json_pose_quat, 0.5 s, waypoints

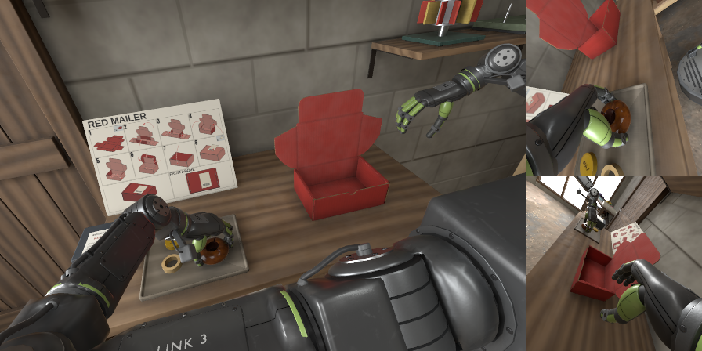R 452 -195 1042, 7 25 -97, 26 93 26, 64, tips 15 7 124, 21 86 125, 4 86 125, -12 87 121, -27 85 110. L 377 399 870, 8 5 -100, -47 88 1, 65, tips 16 -9 124, 24 -88 126, 6 -89 125, -10 -40 61, -21 -40 55. Base. Camera -64 351 1379, 80 -17 -57, -26 -96 -8
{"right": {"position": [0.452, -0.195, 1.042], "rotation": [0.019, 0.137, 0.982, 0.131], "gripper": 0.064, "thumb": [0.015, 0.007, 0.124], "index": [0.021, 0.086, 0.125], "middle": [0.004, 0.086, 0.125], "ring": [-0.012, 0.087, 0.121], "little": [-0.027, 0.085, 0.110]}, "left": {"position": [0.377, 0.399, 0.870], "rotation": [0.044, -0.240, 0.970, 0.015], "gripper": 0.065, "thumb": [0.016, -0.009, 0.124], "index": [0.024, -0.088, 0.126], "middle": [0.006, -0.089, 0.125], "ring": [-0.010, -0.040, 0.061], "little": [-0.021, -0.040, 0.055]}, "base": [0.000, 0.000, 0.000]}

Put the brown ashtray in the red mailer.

{"right": {"position": [0.452, -0.196, 1.042], "ring": [-0.012, 0.087, 0.122], "little": [-0.028, 0.088, 0.109]}, "left": {"position": [0.378, 0.399, 0.909], "rotation": [0.044, -0.245, 0.968, 0.015], "gripper": 0.050, "thumb": [0.016, -0.026, 0.123], "index": [0.023, -0.081, 0.126], "middle": [0.006, -0.078, 0.124], "ring": [-0.010, -0.041, 0.057], "little": [-0.021, -0.041, 0.052]}}
